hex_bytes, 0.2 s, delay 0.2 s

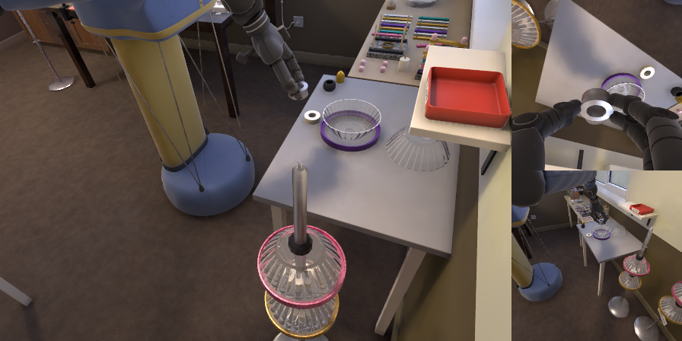R 55 474 763, 44 90 2, -3 0 100, 41, tips 0 -34 176, 15 28 178, -15 31 178. Base. Camera 1500, -7 71 70, 99 10 0

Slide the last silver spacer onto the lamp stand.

7C05DE6DF84A7F3873D44800800800800800800800800800800800800
